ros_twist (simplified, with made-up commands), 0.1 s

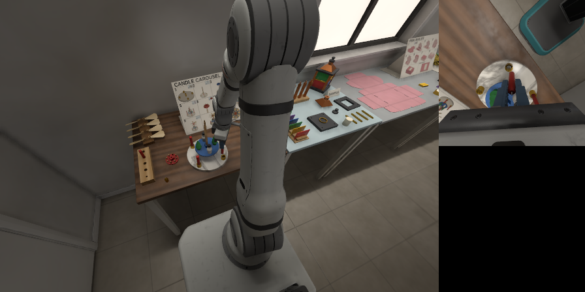R 443 -63 143, 0 1 -100, -82 57 1, 13. Base. Camera -5 122 728, 59 -22 -78, -36 -93 0

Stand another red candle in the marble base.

twist: {linear: {x: 0.003, y: -0.016, z: -0.058}, angular: {x: 0.01, y: -0.02, z: 0.19}}
gripper: {position: 0.008}
cmd_vel: {linear: {x: 0.000, y: 0.000}, angular: {z: 0.00}}
